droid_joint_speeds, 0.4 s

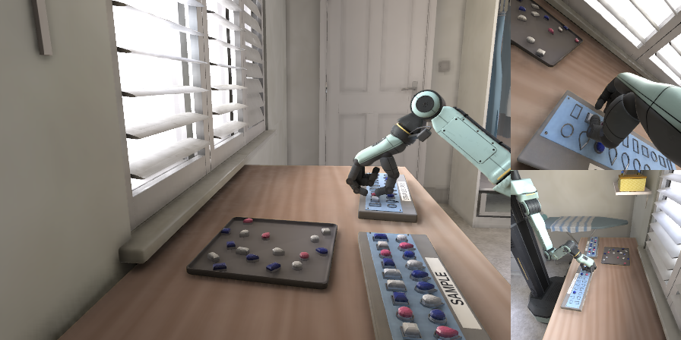R joints 27 8 120 15 -94 -20, 545 -158 39, 0 0 -100, 100 -3 0, 5, tips 22 39 129, 24 74 131, 8 52 89, -13 48 79. Torso joints 533. Base. Camera 534 831 333, 31 -93 -22, -95 -31 -3

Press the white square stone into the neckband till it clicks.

[-0.01, -0.07, -0.16, -0.01, 0.22, -0.05, 0.96, 0.000, 0.000, 0.000, 0.000, 0.000, 0.000, 0.000, 0.000, 0.000, 0.000, 0.000, 0.000, -0.001, 0.000, 0.000, 0.000]
